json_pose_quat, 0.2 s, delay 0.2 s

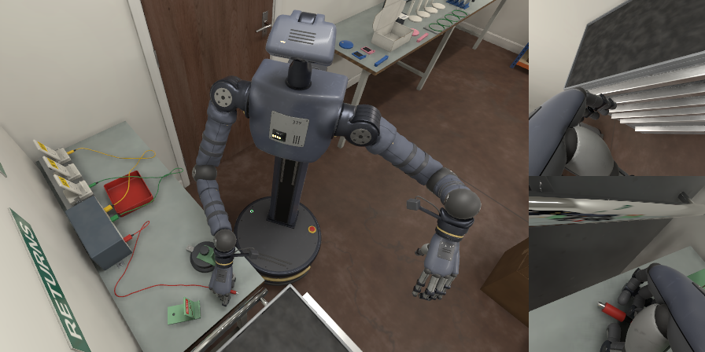R 557 -51 -5, -1 13 -99, 100 8 0, 14, tips 17 27 106, 17 67 107, 6 43 74, -10 40 66, -21 39 59. L 432 457 322, 0 0 -100, -100 0 0, 96, tips 15 12 123, 21 -106 124, 4 -106 125, -13 -107 122, -28 -104 102. Base. Camera 839 125 1107, -59 -16 -79, -31 95 4
{"right": {"position": [0.557, -0.051, -0.005], "rotation": [0.049, -0.676, -0.734, -0.045], "gripper": 0.014, "thumb": [0.017, 0.027, 0.106], "index": [0.017, 0.067, 0.107], "middle": [0.006, 0.043, 0.074], "ring": [-0.010, 0.040, 0.066], "little": [-0.021, 0.039, 0.059]}, "left": {"position": [0.432, 0.457, 0.322], "rotation": [0.000, 0.707, -0.707, 0.000], "gripper": 0.096, "thumb": [0.015, 0.012, 0.123], "index": [0.021, -0.106, 0.124], "middle": [0.004, -0.106, 0.125], "ring": [-0.013, -0.107, 0.122], "little": [-0.028, -0.104, 0.102]}, "base": [0.000, 0.000, 0.000]}

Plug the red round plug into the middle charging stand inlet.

{"right": {"position": [0.557, -0.052, -0.008], "rotation": [0.050, -0.676, -0.734, -0.043], "gripper": 0.006, "thumb": [0.017, 0.032, 0.106], "index": [0.017, 0.062, 0.107], "middle": [0.006, 0.044, 0.073]}, "left": {"position": [0.432, 0.456, 0.322]}, "base": [0.000, 0.000, 0.001]}
